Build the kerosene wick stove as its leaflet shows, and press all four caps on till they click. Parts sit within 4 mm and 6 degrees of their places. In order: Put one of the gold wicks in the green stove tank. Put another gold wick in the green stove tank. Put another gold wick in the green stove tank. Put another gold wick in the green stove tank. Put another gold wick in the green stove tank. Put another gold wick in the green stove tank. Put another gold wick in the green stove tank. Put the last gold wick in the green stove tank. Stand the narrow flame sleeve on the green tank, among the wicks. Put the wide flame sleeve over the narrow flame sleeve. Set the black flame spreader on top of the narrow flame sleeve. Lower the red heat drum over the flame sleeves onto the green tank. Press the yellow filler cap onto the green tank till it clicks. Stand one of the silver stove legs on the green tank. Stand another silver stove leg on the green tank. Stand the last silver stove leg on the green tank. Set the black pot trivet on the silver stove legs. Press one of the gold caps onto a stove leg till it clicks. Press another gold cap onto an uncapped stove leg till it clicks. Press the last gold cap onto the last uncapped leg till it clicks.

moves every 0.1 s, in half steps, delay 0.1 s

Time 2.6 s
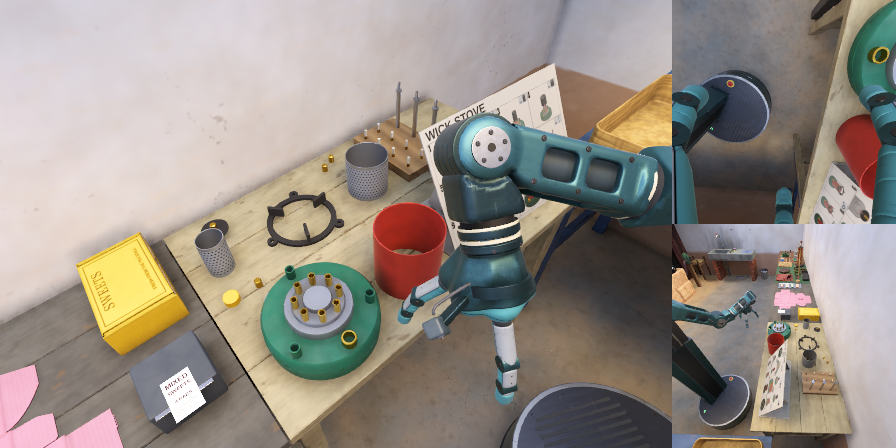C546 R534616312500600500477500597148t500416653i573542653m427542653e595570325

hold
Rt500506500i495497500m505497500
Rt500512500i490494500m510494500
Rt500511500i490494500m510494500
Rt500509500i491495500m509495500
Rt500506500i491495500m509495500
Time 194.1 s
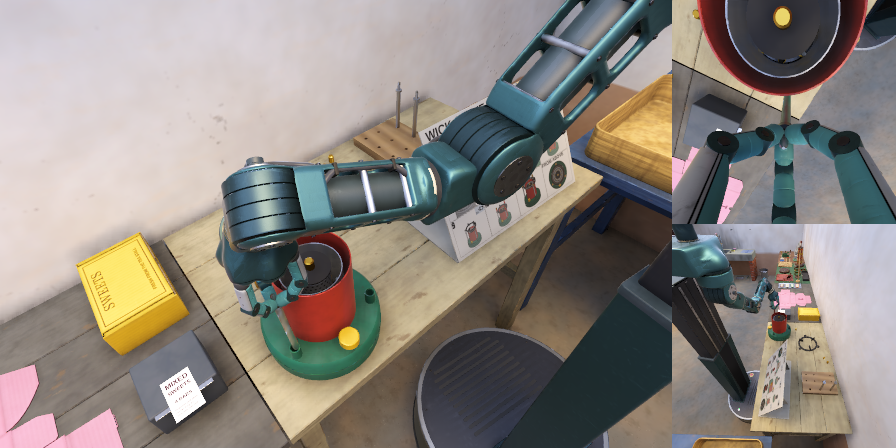C546 R468614325498600499557501418001t500491651i509505650m494503651e536569340

R507526503
R507512503
R503498497
R498484490
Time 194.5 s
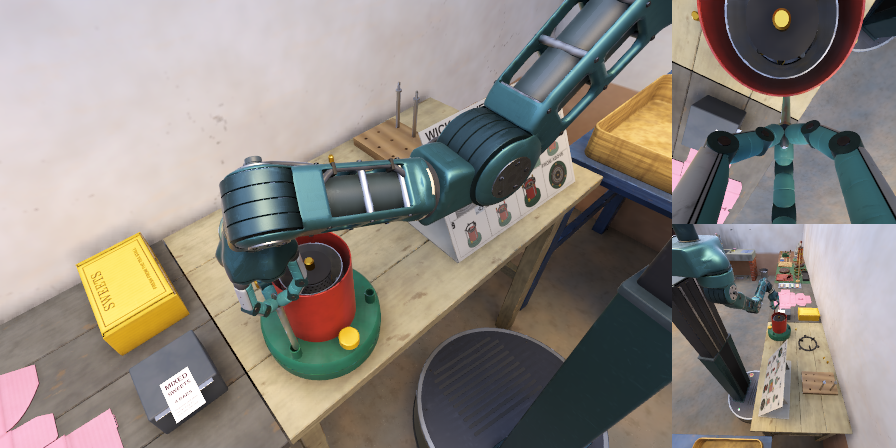C546 R469613325500600500557500418001t500491651i509505651m494503651e536570340

R494476481
R493476477
R497486484
hold
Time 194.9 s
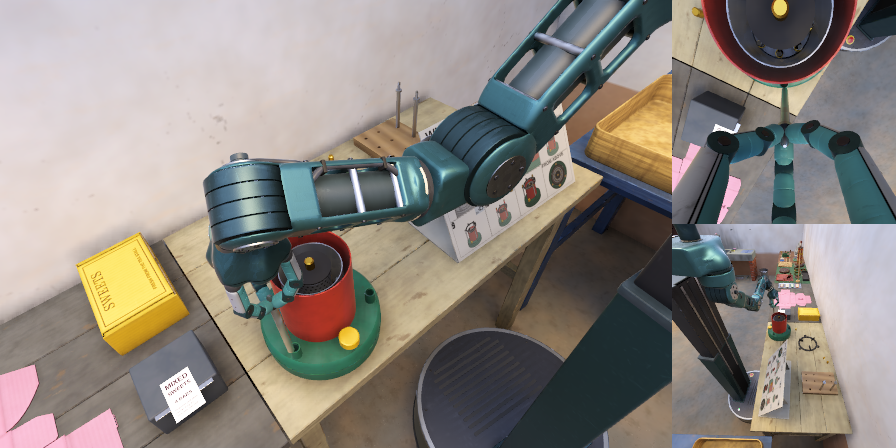C546 R468610321500600500558500418001t500491651i509505651m494503651e534566337

hold
hold
hold
R505508511
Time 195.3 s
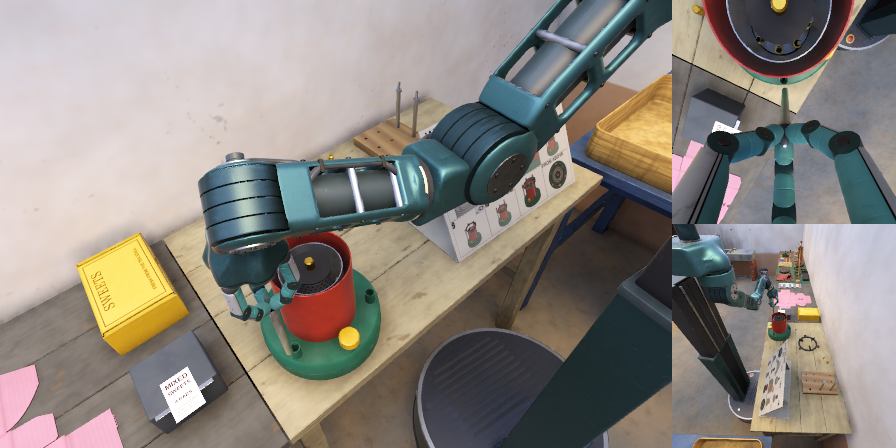C546 R467609321500600500557500418001t500491651i509505651m494503651e534566337

R509514523
R509516523
R505516513
R503522505
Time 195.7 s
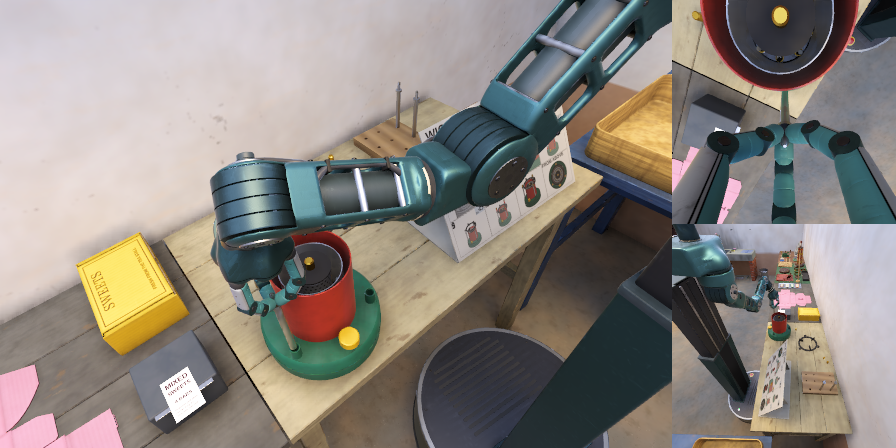C546 R469612325500600500557500418001t500491651i509505651m494503651e536569340

R500526502
R500526502i472484477
R502524502
R502516502
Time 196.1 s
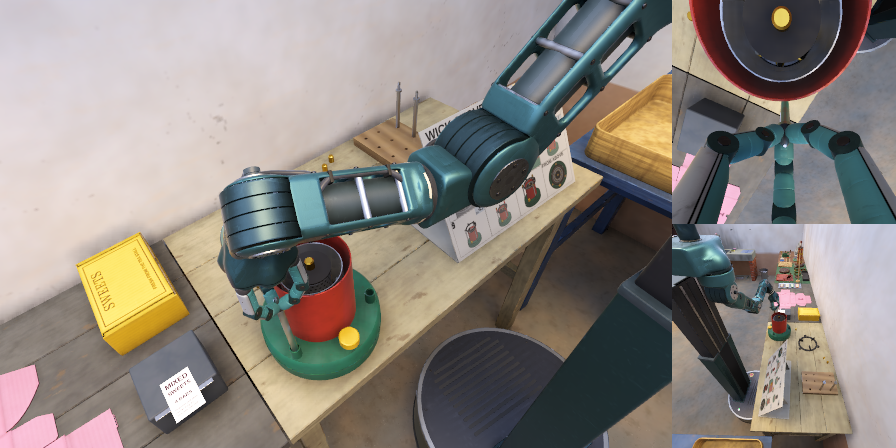C546 R469618326500600500557500418001t500491651i509505651m494503651e537570341

hold
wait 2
R500502500t500511494i484491490m515492490
Rt500499500i499500500m501500500
Ri501500500m499500500
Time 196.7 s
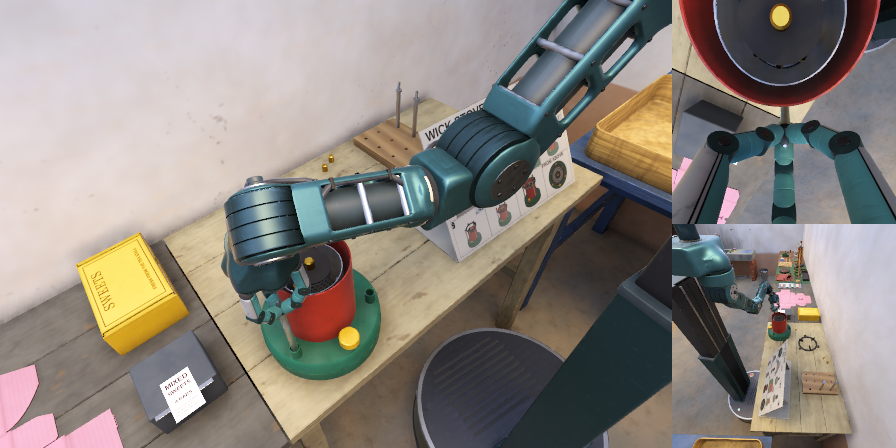C546 R469619326500600500557500418002t500490652i509505651m494504651e537571341

Rt500499500i501501500m499501500
Rt500499499i501501499m499501499
R500498500t500498499i502501499m498501499
R502480500t500492500i507504500m491505500
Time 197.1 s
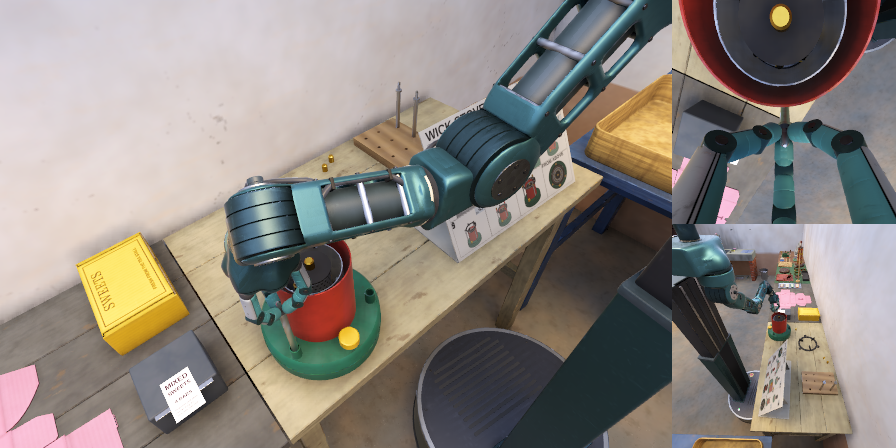C546 R469620326500600500557500418007t500488652i512507651m492505651e537571341

R502460502i507504501m491505501
R505452515i504503501
R514454536500504500500t500498501
R530468569500508500500i500500501
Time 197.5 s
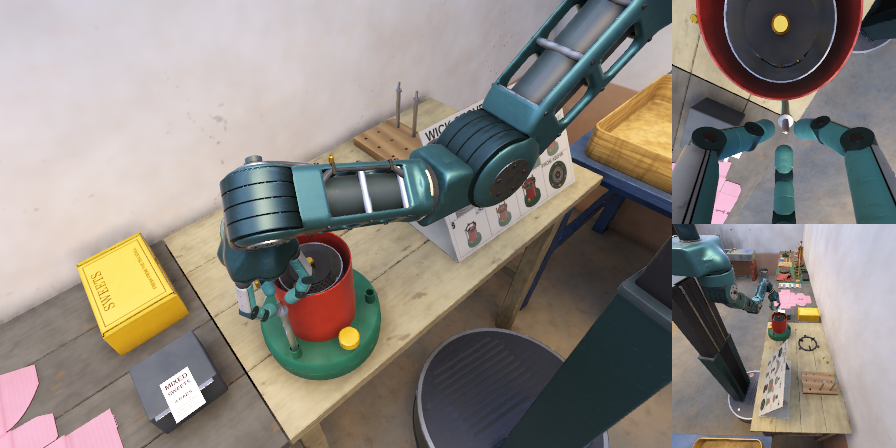C546 R470611328500600500557500418023t500480652i518510652m483510652e538571342

R542484597500512500500
R550500612500514500500
R551506618500514500500
R551510618500512498500
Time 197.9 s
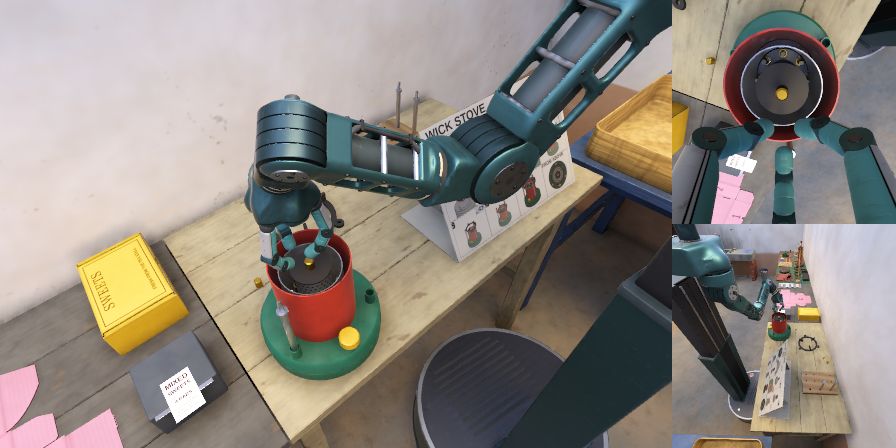C546 R478608345499600500551500414024t500480653i518510653m483510652e543579351

R550512616502512498500
R550512616502514500500
R551512618502514500500
R551510618502514500500
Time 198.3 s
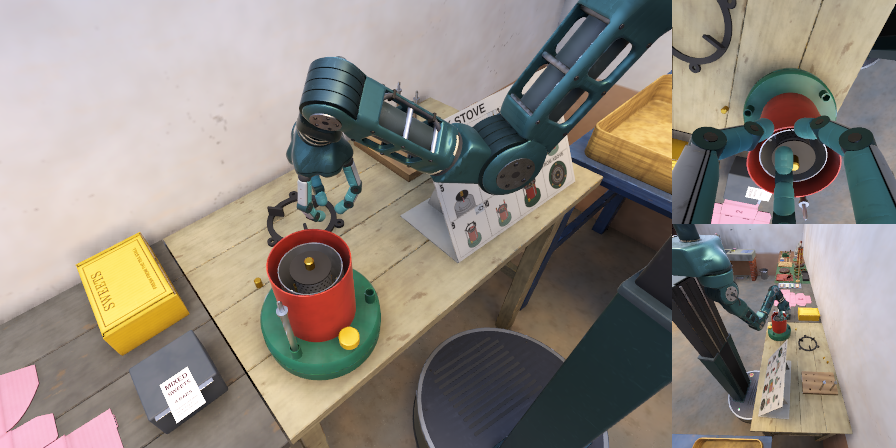C546 R489611371500600499542500409024t500480653i518510653m483510652e553586363

R550510616500514500500
R550510616500514500500
R551512618502514500500
R550512616502514498500
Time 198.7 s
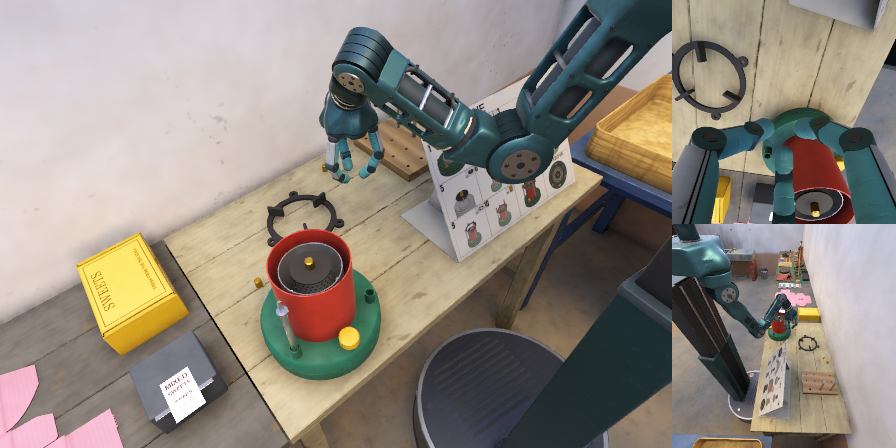C546 R501613399499600499531499405024t500480653i518510653m483510652e563591374

R550512616502514500500
R549510616502514500500
R550510616502514500500
R551510618502512500500
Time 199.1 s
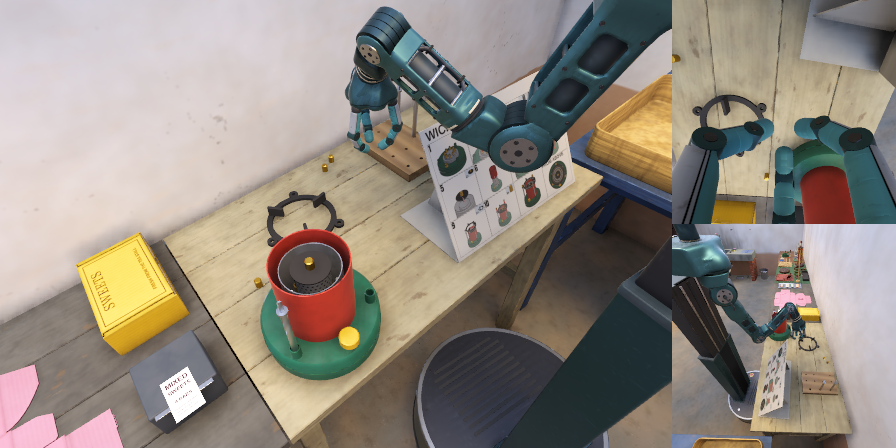C546 R511616422500600499522499402024t500480653i518510653m483510652e566591380

R550510616502512500500
R550510616502514500500
R549510618502514500500
R549508618502514500500
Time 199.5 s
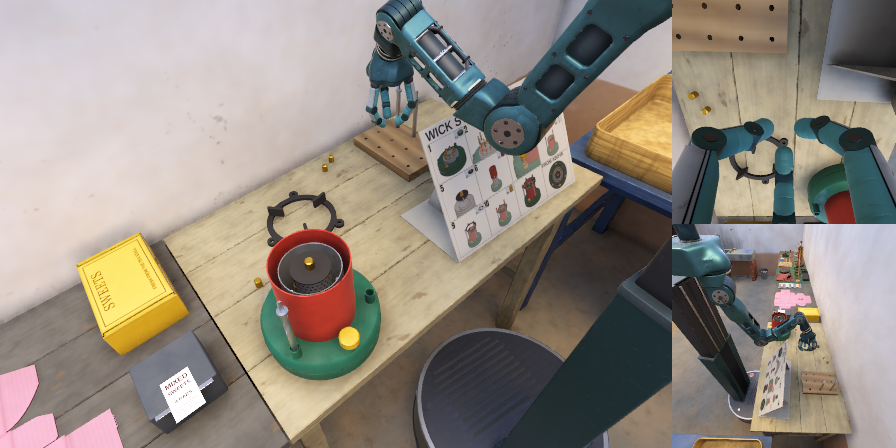C546 R523618450500600499511499401024t500480653i518510653m483510652e568589393

R550508616502514500500
R550510616502514500500
R549512616502514502500
R548514612502512502500
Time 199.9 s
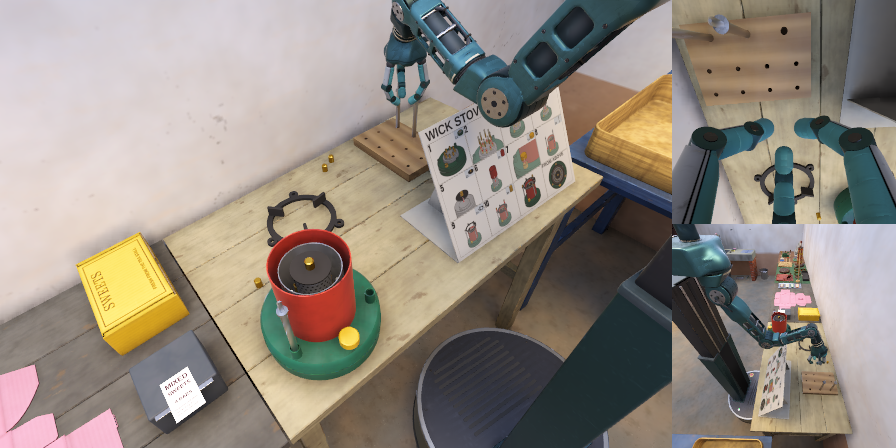C546 R534620476500600499501499400024t500480653i518510653m483510652e568583408

R545514603502512500500
R534512580502510500500
R522510552502506500500
R510504525
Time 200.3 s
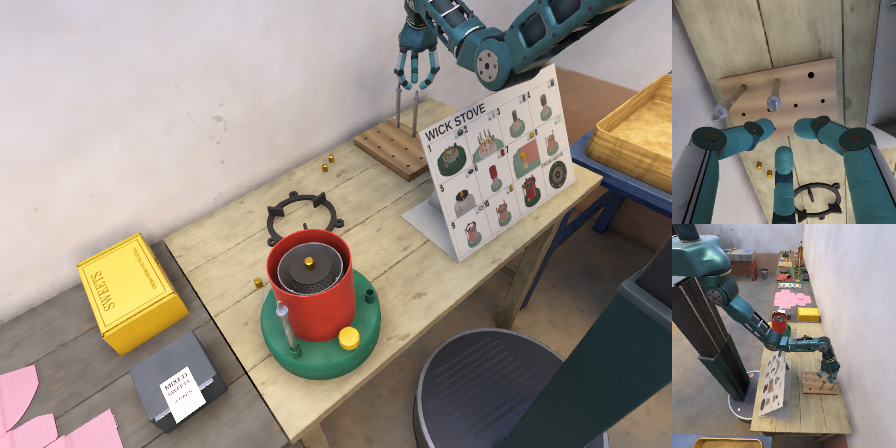C546 R543623494500600499493499400024t500480653i518510653m483510652e569576418

R501500506
hold
hold
hold
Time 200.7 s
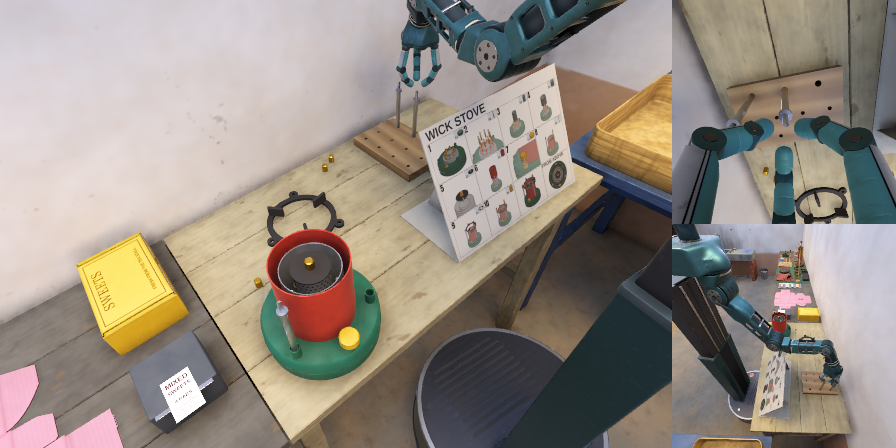C546 R544624497500600500492500400024t500480653i518510653m483510652e569575420

hold
R498500500
R498500500
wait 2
R502512500t500506500i495497500m504498501
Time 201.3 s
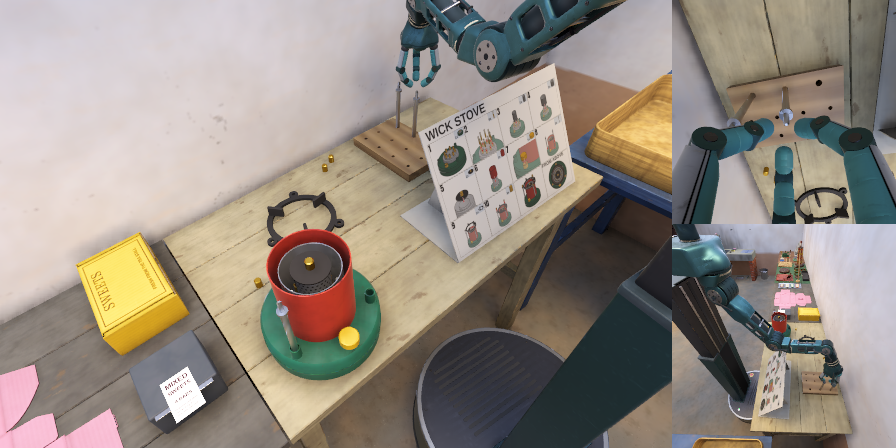C546 R544624498500600500492500400024t500480653i518510653m483510652e569575420

R502526498
R503532497t500506500i495497500m504498500
R502528498t500506500i495497500m505497500
R500526498t500506500i495497500m505497500
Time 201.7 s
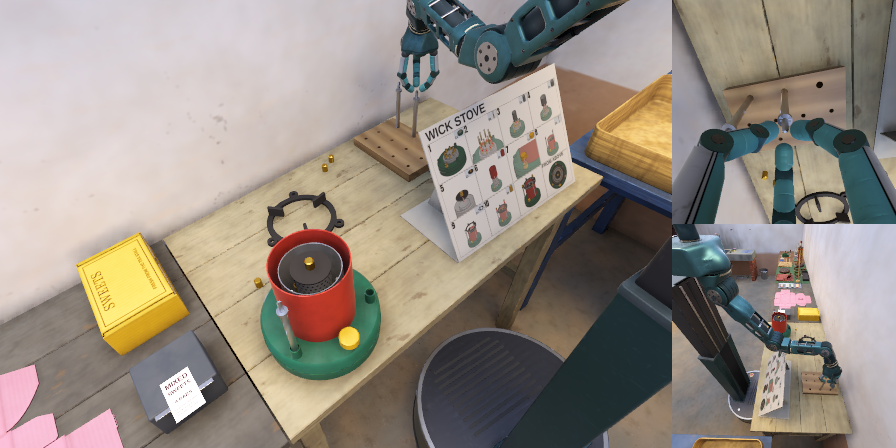C546 R544628497500600500492500400014t500486653i513508653m486508653e569575419

R500522498t500506500i495497500m505497500
R500514500t500506499i495497499m506497499
Rt500505497i493496496m508496496
Rt500513492i481489487m519489487
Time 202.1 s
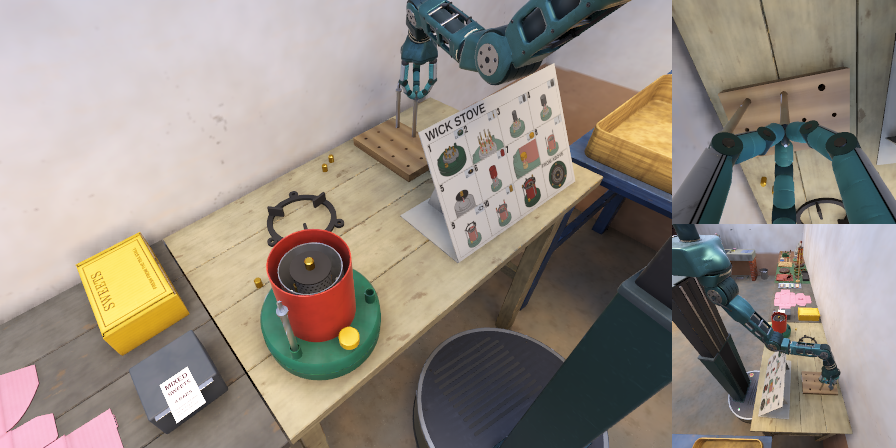C546 R544632497500600500492500400004t500492653i510506654m490506654e569576419

Rt500521486i472484477m528484477
Rt500522485i471483475m530483475
hold
hold
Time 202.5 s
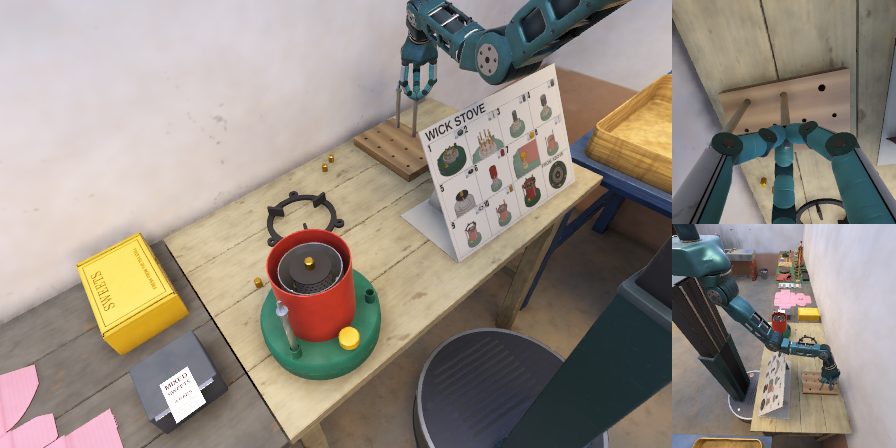C546 R544633497500600500492500400001t500494651i508505652m491505653e569576419

R500496500
R500478500
R500458500
R496448491
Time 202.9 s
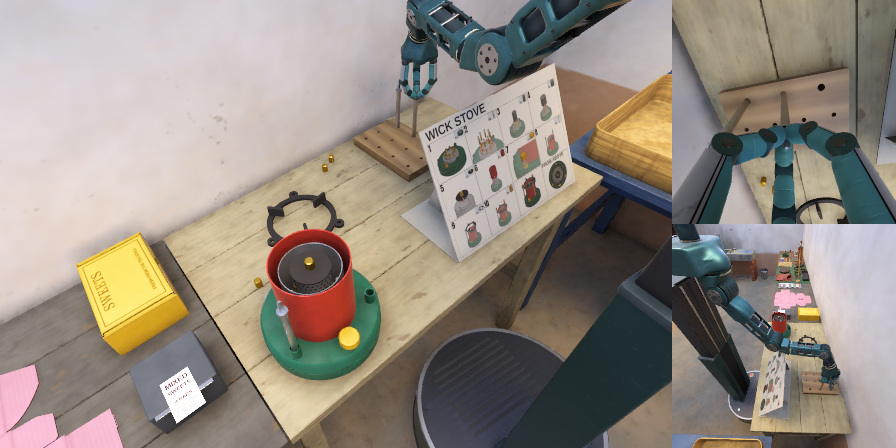C546 R544630497500600500492500400001t500494651i508505652m491505653e569576419

R493446477500498500500
R483452444500490500500
R473460414500484500500
R465468391500482500500
